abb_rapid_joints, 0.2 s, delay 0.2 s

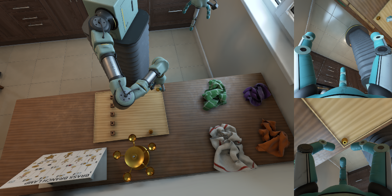R joints 69 52 -91 126 -142 101 83, 373 -226 131, 0 0 -100, -78 63 0, 43, tips 0 -30 132, 26 15 133, -25 15 133. L joints 110 29 -89 99 -112 121 -59, 471 113 426, 0 0 -100, 0 -100 0, 142, tips 0 82 147, 71 -41 147, -71 -41 147. Torso joints 494. Base. Camera 481 -685 1010, -15 36 -92, 94 34 -2
T_ROB_R: MoveAbsJ [69.0,51.6,-90.7,126.2,-142.2,101.4,83.3], vmax, fine, tool0;
T_ROB_R: g_MoveTo 43.4;
T_ROB_R: Set_thumb [0.0,-30.0,132.4];
T_ROB_R: Set_index [25.9,14.5,133.0];
T_ROB_R: Set_middle [-25.4,14.6,133.0];
T_ROB_L: MoveAbsJ [110.3,28.6,-88.6,99.2,-112.3,121.2,-59.4], vmax, fine, tool0;
T_ROB_L: g_MoveTo 142.1;
T_ROB_L: Set_thumb [0.0,82.0,146.6];
T_ROB_L: Set_index [71.1,-41.0,146.5];
T_ROB_L: Set_middle [-71.1,-41.0,146.5];
Set_torso [494.3];
Set_base [0.0,0.0,0.0];

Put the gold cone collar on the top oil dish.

T_ROB_R: MoveAbsJ [61.4,44.4,-94.4,119.5,-149.4,95.0,88.7], vmax, fine, tool0;
T_ROB_R: g_MoveTo 43.5;
T_ROB_R: Set_index [25.9,14.7,132.9];
T_ROB_R: Set_middle [-25.5,14.7,132.9];
T_ROB_L: MoveAbsJ [110.2,28.7,-88.5,99.3,-112.3,121.2,-59.3], vmax, fine, tool0;
Set_torso [495.3];
Set_base [-0.1,0.0,0.0];
